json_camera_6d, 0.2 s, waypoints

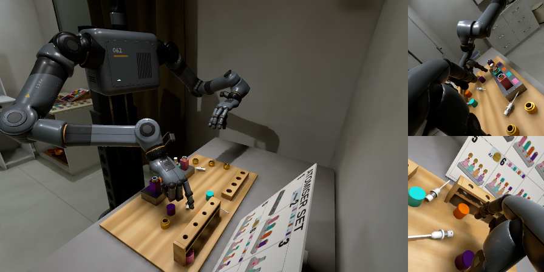R -88 192 615, -3 93 37, 73 27 -63, 71, tips 17 -13 122, 29 105 123, 6 44 75, -13 40 66. L 65 -44 880, -22 97 11, 50 2 86, 96, tips 17 13 122, 29 -106 123, 6 -107 125, -18 -107 121. Camera 493, 4 -91 -40
{"right": {"position": [-0.088, 0.192, 0.615], "rotation": [0.682, -0.253, 0.686, 0.731, 0.271, -0.626], "gripper": 0.071, "thumb": [0.017, -0.013, 0.122], "index": [0.029, 0.105, 0.123], "middle": [0.006, 0.044, 0.075], "ring": [-0.013, 0.040, 0.066]}, "left": {"position": [0.065, -0.044, 0.880], "rotation": [-0.838, -0.239, 0.491, 0.502, 0.018, 0.865], "gripper": 0.096, "thumb": [0.017, 0.013, 0.122], "index": [0.029, -0.106, 0.123], "middle": [0.006, -0.107, 0.125], "ring": [-0.018, -0.107, 0.121]}}

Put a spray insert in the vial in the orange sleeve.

{"right": {"position": [-0.055, 0.184, 0.620], "rotation": [0.415, -0.269, 0.869, 0.910, 0.116, -0.398], "gripper": 0.048, "thumb": [0.017, 0.002, 0.124], "index": [0.027, 0.087, 0.120], "middle": [0.006, 0.043, 0.076], "ring": [-0.013, 0.040, 0.066]}, "left": {"position": [0.065, -0.044, 0.879], "rotation": [-0.844, -0.227, 0.485, 0.495, 0.015, 0.868], "gripper": 0.096, "thumb": [0.017, 0.013, 0.122], "index": [0.029, -0.106, 0.123], "middle": [0.006, -0.107, 0.125], "ring": [-0.018, -0.107, 0.121]}}
